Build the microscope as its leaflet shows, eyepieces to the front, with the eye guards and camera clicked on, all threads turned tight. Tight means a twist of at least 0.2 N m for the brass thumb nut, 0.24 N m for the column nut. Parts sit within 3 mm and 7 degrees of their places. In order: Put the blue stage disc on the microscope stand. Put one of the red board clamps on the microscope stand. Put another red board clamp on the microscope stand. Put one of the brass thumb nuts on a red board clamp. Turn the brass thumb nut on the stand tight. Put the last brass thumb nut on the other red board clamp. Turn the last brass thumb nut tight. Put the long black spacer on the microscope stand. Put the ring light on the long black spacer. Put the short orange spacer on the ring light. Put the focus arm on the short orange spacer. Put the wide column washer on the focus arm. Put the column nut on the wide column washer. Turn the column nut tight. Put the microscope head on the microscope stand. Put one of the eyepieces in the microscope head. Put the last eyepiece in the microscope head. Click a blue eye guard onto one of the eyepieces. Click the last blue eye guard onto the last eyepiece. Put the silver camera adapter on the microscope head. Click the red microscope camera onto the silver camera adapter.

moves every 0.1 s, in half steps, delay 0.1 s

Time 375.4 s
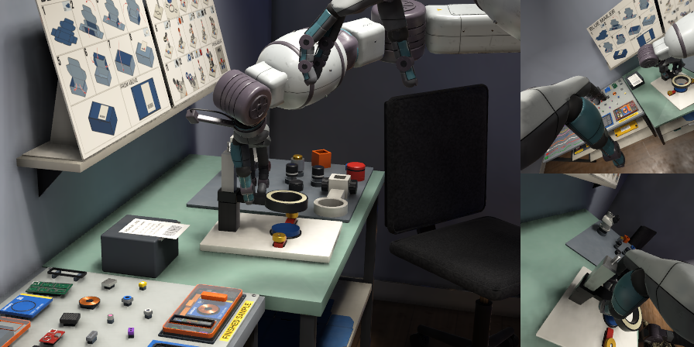C517 R495636671506600501523498597031t521532653i529583655m506584655e572560712 L538557567500600500598500478119t522514652i530370654m506370654e632552484

Rt500490500i501510500m500511500
Rt500494500m500507500
Rm500503500
hold
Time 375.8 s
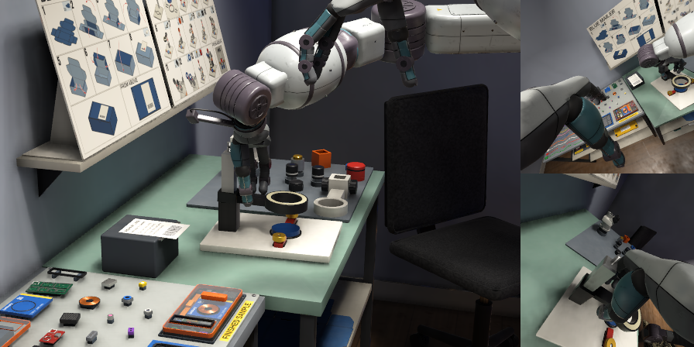C517 R495636671506600501523498597053t521521653i530595655m506595655e572560712 L538557567500600500598500478119t522514652i530370654m506370654e632552484

hold
hold
R500498500
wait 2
R502498501
R502496501
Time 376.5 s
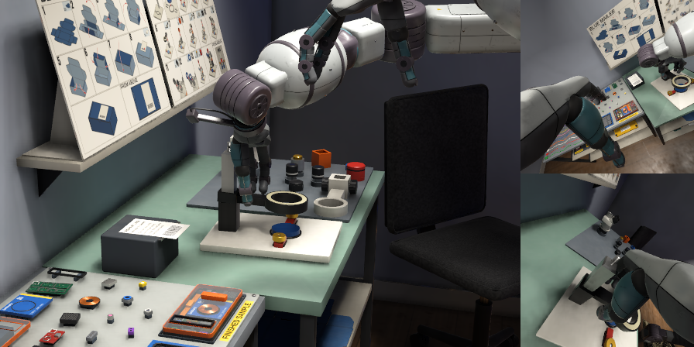C517 R495636671506600501523498597054t521521653i530595655m506595655e572560713 L538557567500600500598500478119t522514652i530370654m506370654e632552484

R499488502
R500478500
R502464504
R505448511500496500500e502452518
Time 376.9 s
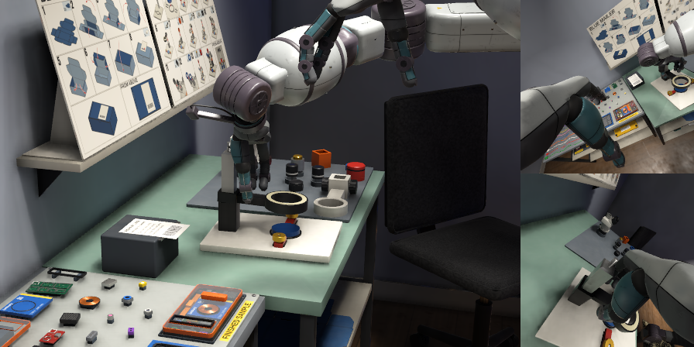C517 R495633671506600501523498597054t521521653i530595655m506595655e572559713 L537557567500600500598500478119t522514652i530370654m506370654e632552484

R511444533499488502500e505440548
R520450561499476502500e516440588
R534466593500462500500e529452627
R542478616500448500500e547454654
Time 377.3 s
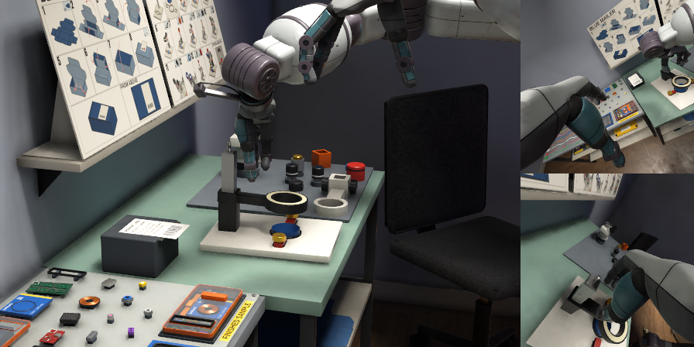C517 R497623677504600501514498599054t521521653i530595655m506595655e574548723 L537557566500600500598500478119t522514652i530370654m506370654e632552484

R547490630498438499500e565458670
R547498633497432500500e583460673
R546504627497428500500e596468665
R546506622499426502500e609478657
